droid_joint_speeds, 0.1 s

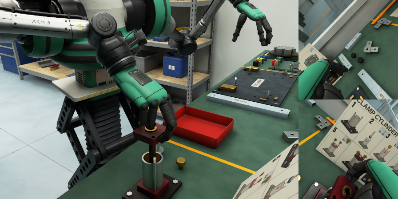R joints 116 62 -114 131 63 -61 65, 435 -142 167, 0 1 -100, 97 23 0, 51, tips 15 12 125, 24 77 125, 7 77 125, -10 40 58, -21 40 53. L joints -14 52 60 130 74 -103 6, 315 447 258, 1 0 -100, -100 0 -1, 96, tips 15 12 123, 21 -106 124, 4 -106 125, -12 -107 122, -28 -104 102. Torso joints 318. Base. Camera 777 -443 435, -69 60 -40, 66 75 -2

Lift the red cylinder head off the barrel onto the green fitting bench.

[0.14, 0.47, 0.01, 0.41, 0.40, 0.24, -0.95, 0.63, 0.000, 0.000, 0.000, 0.000, 0.000, 0.000, 0.000, 0.000, 0.000, 0.000, 0.000, 0.000, 0.000, 0.000, 0.000, 0.00, 0.00, 0.00, 0.01, 0.00, 0.00, 0.01, 0.00, 0.000, 0.000, 0.000, 0.000, 0.000, 0.000, 0.000, 0.000, 0.000, 0.000, 0.000, 0.000, 0.000, 0.000, 0.000, 0.001, 0.000, 0.000, 0.00]
